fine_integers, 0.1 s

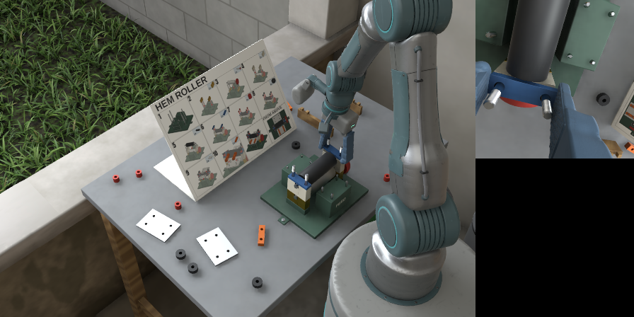R 426 -165 130, 13 1 -99, 99 9 13, 63. Base. Camera -291 669 1189, 56 -42 -72, -62 -78 -3
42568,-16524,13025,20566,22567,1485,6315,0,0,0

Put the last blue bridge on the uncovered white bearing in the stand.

42666,-16506,12901,20629,22563,1433,7815,2,11,2
